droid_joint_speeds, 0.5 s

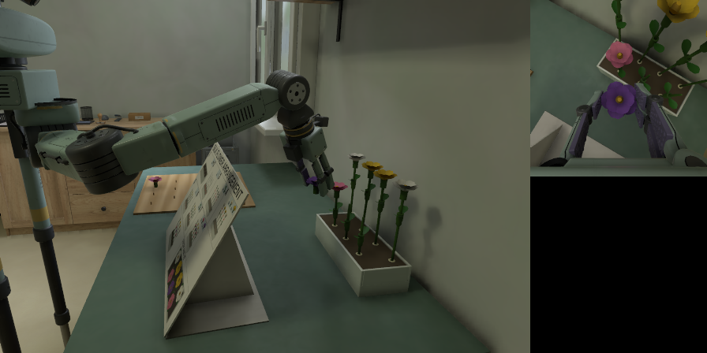R joints 64 93 -71 77 -83 83 -16, 849 -200 205, 39 25 -88, 52 -86 -1, 48. Torso joints 612. Base. Camera 566 -929 465, 20 93 -31, 98 -21 2

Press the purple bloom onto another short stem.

[-0.35, 0.05, -0.06, -0.67, -0.05, -0.04, -0.23, 0.67, 0.000, 0.000, 0.000, 0.000]
